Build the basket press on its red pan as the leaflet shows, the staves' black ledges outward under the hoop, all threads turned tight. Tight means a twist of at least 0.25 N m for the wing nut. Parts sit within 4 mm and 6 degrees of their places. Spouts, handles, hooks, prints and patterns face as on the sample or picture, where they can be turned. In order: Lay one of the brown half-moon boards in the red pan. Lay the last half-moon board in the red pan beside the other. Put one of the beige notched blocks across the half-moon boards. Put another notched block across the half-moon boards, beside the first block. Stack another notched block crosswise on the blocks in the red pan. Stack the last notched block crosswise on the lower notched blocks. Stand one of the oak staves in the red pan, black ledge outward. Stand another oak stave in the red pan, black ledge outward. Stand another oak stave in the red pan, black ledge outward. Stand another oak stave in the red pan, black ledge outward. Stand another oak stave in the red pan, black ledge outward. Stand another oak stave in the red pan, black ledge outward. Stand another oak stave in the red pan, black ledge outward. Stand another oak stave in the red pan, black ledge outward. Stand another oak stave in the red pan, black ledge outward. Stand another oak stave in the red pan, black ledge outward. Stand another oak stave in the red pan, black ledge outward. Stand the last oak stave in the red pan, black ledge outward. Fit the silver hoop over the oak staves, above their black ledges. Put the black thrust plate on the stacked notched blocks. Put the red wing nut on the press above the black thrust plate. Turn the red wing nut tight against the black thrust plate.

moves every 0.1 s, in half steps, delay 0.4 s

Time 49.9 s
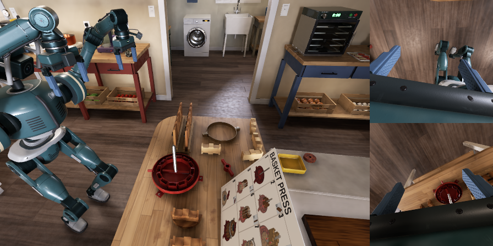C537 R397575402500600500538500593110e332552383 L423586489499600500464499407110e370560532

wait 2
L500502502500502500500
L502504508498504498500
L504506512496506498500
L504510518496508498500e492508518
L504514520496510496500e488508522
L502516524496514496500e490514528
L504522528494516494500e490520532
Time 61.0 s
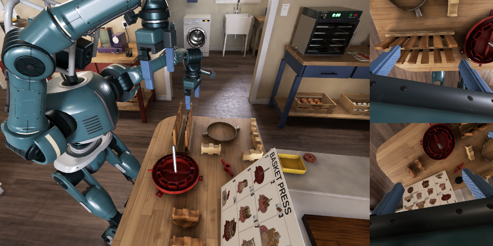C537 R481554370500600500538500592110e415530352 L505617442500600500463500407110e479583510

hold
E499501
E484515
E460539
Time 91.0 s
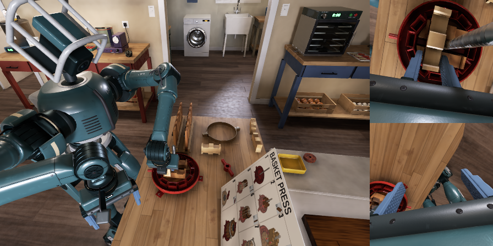C537 R449629315500600500417500445105e381570284 L478655376505591542599499489034e480574421

L455474530496496501500
L454472543494492500540
L468472560492488501540
L494478570485482501540
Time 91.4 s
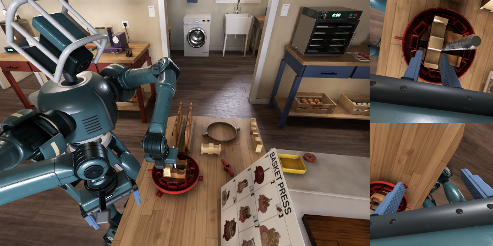C537 R449629315500600500417500445105e381570284 L476648377505591542599499489034e479569423

L529486579479474501540e523468617
L558494582474468498540
L577502577472464497540
L592508572470460493539
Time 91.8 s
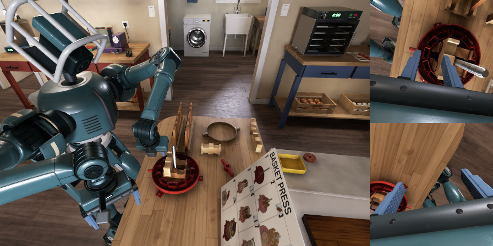C537 R449629315500600500417500445105e381570284 L467642386503592538600499495044e481561433

L601510567470458491500
L606512561469458490500
L611514559470458485500e489552616
L614514556471458483500e486562602
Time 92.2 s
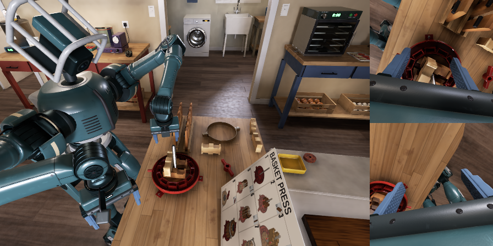C537 R449629315500600500417500445105e381570284 L478640403497598520598499518080e485558462

L616516555474458479500e483562586
L618514555475458477500
L618514555477460476500e483552555
L618516555479460476500e485548543
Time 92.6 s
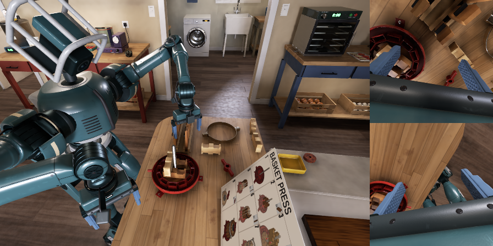C537 R449629315500600500417500445105e381570284 L505643419505600493585500552110e484569495

L619516556480458473500e489538529
L619514556481458470500e494524515
L619514557485460469500e501518504
L619516558488464472500e510520492
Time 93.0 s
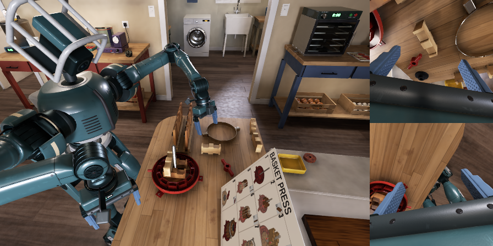C537 R449629315500600500417500445105e381570284 L527646429522595480568500573110e481578506

L617518557492472477500e518516479
L612520557495482485500
L609524553497490491500
L602526550
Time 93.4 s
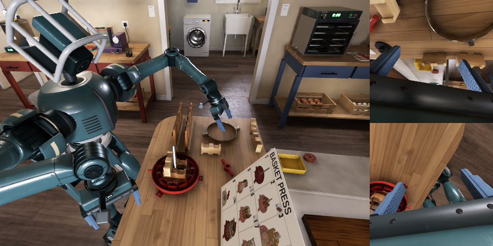C537 R449629315500600500417500445105e381570284 L554650443548585478541500591110e479585510

L586528542
L565524529
L541522514
L520516504
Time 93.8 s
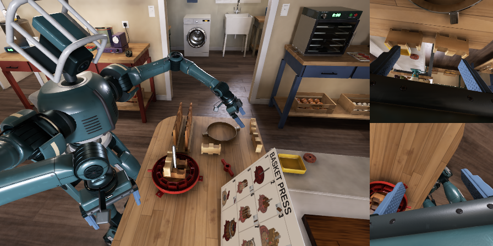C537 R449629315500600500417500445105e381570284 L578654456561577483527500596110e484590504

L508508499
hold
hold
hold
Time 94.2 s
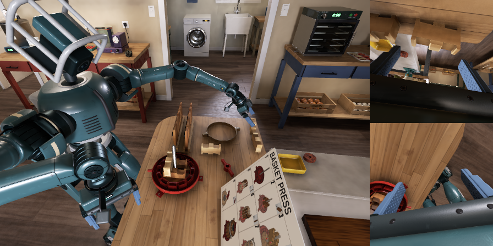C537 R449629315500600500417500445105e381570284 L593660464562577483526500596110e490598495

hold
L504504499500498500500
L508510499
L509518501500498500500
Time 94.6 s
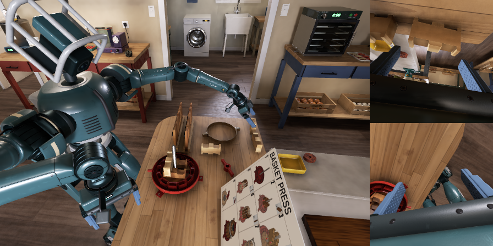C537 R449629315500600500417500445105e381570284 L594661464562577483527500596110e490599493

L507524502499496498500
L504532501
L503536501
L500530500
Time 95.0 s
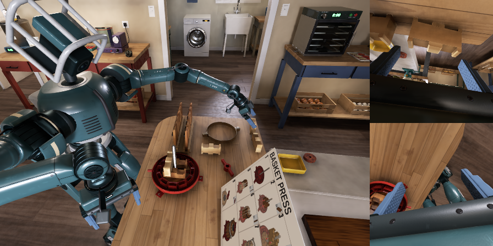C537 R449629315500600500417500445105e381570284 L595662464562577484525500597110e491600492

L499520498
hold
L500502500
L501500502500500500472
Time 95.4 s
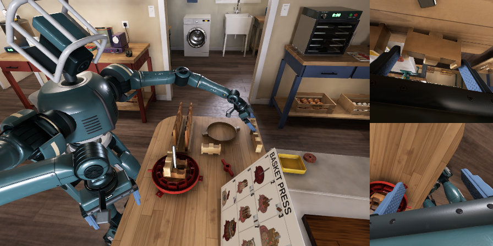C537 R449629315500600500417500445105e381570284 L596669464563576484524500597110e492604489

hold
hold
hold
hold
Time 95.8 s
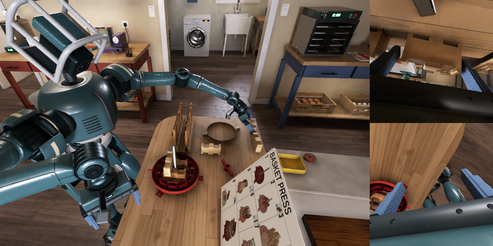C537 R449629315500600500417500445105e381570284 L596671464563576484524500597110e492605488

hold
hold
hold
L500488500
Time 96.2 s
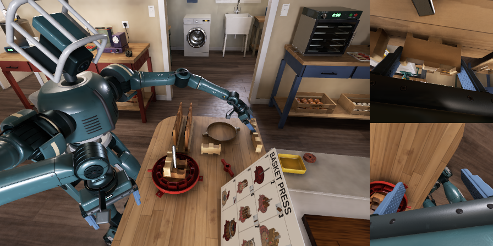C537 R449629315500600500417500445105e381570284 L596671464563576484524500597096e492606488

L498476501
L486468503500502500500
L469464502500506500500
L447458495500516500500
L428456480498528501500
L412456460498548501500
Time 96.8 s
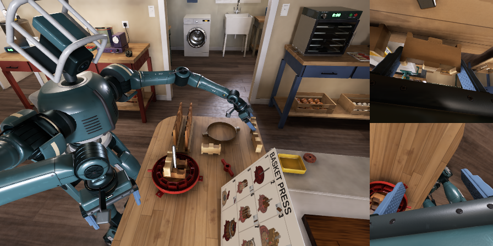C537 R449629315500600500417500445105e381570284 L596668464563576484524500597096e491604489

L405460444501568502500
L405464431501582502500
L403470421498590501500e482508521
L404476419498592501500e501508502
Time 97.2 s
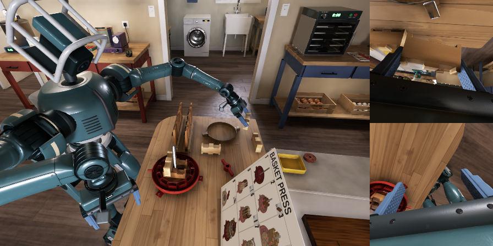C537 R449629315500600500417500445105e381570284 L582659461560576474540500592096e485596503

L404480419498594501500e513506483
L406484416498594501500
L406486416499594503500
L409486419499592503500
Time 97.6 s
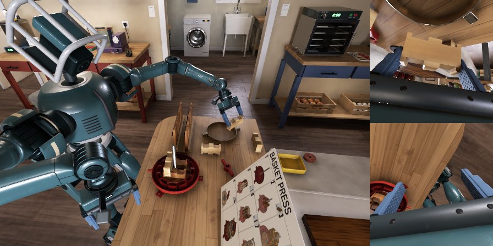C537 R449629315500600500417500445105e381570284 L561652446534577445585500552096e478596513

L411488420498592501500
L411490420498592501500
L415492424500590500500e542494405
L416492427500590500500
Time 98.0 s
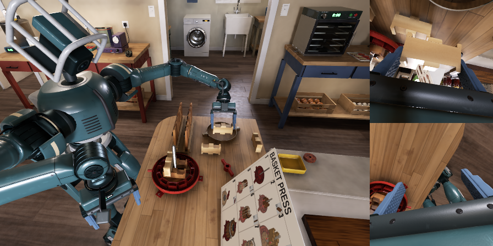C537 R449629315500600500417500445105e381570284 L541649429490577437599500485096e483598507

L419492431501588502500
L421496430501586502500
L422496427500584500500
L426498426498566501500
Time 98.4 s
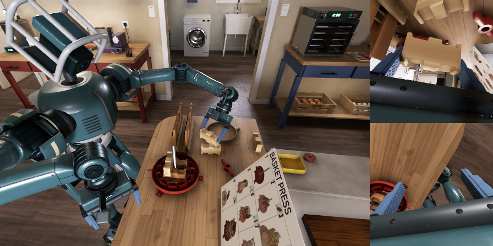C537 R449629315500600500417500445105e381570284 L521647412452577458566500425096e492598489

Re500502500 L431502429498546501500e495496411
L443508439500528500500
L456510452500512500500
L470514468500504500500
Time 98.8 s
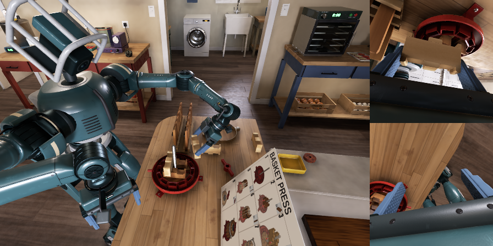C537 R449629315500600500417500445105e381570284 L504646396436577496507500400096e496598463

L483514482
L493508492
hold
L500500500
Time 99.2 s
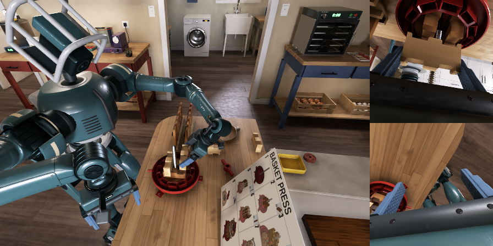C537 R449629315500600500417500445105e381570284 L492648384436577508489501401096e495598448

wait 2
L500504500
L497508499498498501500
L496510499
L496510499
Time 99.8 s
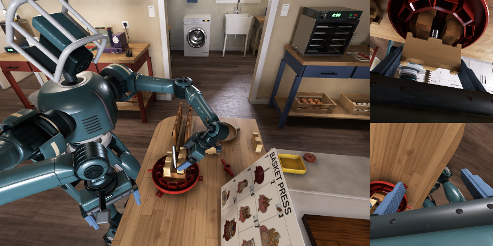C537 R449629315500600500417500445105e381570284 L491649382436577508489500401096e495599446

L497510499
L499510498
L500510500
L500512500
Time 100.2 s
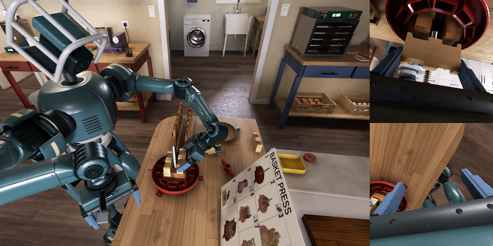C537 R449629315500600500417500445105e381570284 L490651382436577506489500401096e495600447

L500512500
L500512500
L501512502
L500510500
